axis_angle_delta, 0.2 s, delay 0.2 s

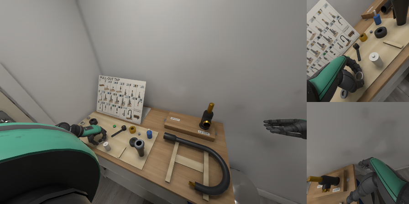R 624 -204 971, -8 86 -50, 91 -15 -40, 96, tips 15 -12 123, 21 106 124, 4 106 125, -13 107 122, -28 104 102. L 236 528 814, 0 0 -100, -100 10 0, 24, tips 16 -27 124, 24 -65 125, 6 -66 125, -10 -40 59, -21 -40 53. Base. Head 32 31. Camera 119 48 1340, 67 46 -59, 53 -84 -5

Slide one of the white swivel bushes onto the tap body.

right position: 0.0 0.0 0.0; thumb: 0.0 0.0 0.0
left position: 0.0 0.0 0.9; gripper: 0.9; thumb: 0.1 -1.4 -0.4; index: -0.1 0.7 -0.2; middle: 0.0 0.6 -0.2; ring: 0.0 -0.1 -0.1; little: 0.0 -0.1 -0.2
base: 0.0 0.0 0.0
